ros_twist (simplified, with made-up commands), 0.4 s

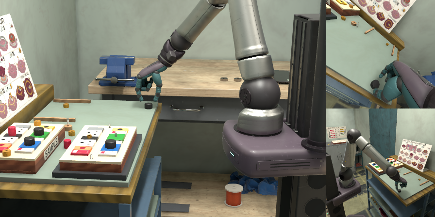R 346 -368 53, 0 0 -100, 98 -21 0, 21, tips 15 22 125, 16 72 125, 7 44 74, -10 40 66, -21 40 59. Base. Camera 509 1387 547, -12 -95 -29, -99 12 0

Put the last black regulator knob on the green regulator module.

twist: {linear: {x: -0.002, y: 0.000, z: -0.035}, angular: {x: 0.00, y: 0.00, z: 0.00}}
gripper: {position: 0.019}
thumb: {thumb_x: -0.002, thumb_y: 0.007, thumb_z: 0.000}
index: {index_x: -0.001, index_y: -0.006, index_z: 0.000}
middle: {middle_x: 0.000, middle_y: 0.000, middle_z: 0.000}
ring: {ring_x: 0.000, ring_y: 0.000, ring_z: 0.000}
little: {little_x: 0.000, little_y: 0.000, little_z: 0.000}
cmd_vel: {linear: {x: 0.000, y: 0.000}, angular: {z: 0.000}}
